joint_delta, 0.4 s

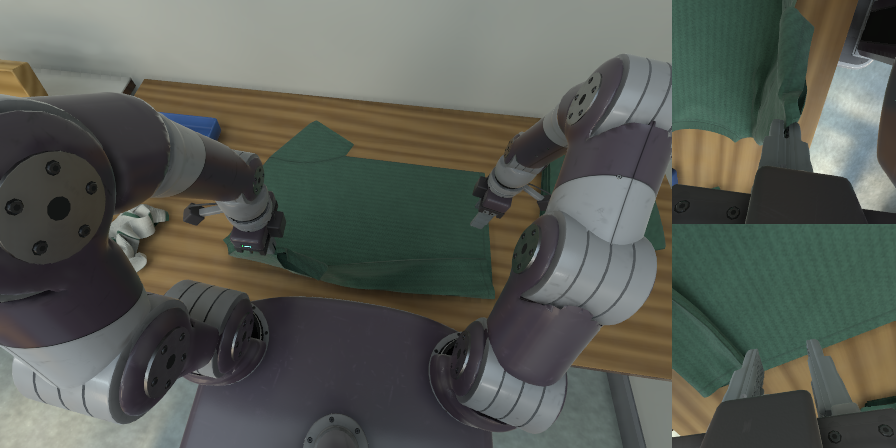R joints 14 37 14 103 0 26 -88, 439 -281 100, 0 0 -100, 97 -26 0, 43. L joints -5 -17 22 143 0 31 -85, 237 173 221, 1 0 -100, -100 -1 -1, 3. Torso joints 729. Base. Head 8 62. Camera 5 9 785, 46 7 -88, 14 -99 0

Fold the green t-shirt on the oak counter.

L498496495500500511502501 B500500500
